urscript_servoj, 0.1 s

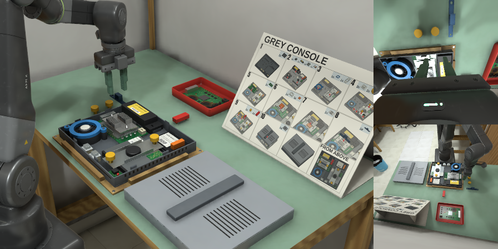R joints -25 25 85 0 71 -57, 504 132 92, -1 -1 -100, 99 -14 -1, 36. Torso joints 300. Base. Camera -286 -892 734, 63 58 -52, 68 -73 0
servoj([-0.4316, 0.4386, 1.4770, -0.0039, 1.2340, -1.0017])
rq_move(171)
set_torso([0.300])
set_base([0.000, 0.000, 0.0000])

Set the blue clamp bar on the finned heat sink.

servoj([-0.4723, 0.5235, 1.3530, -0.0008, 1.2690, -0.9623])
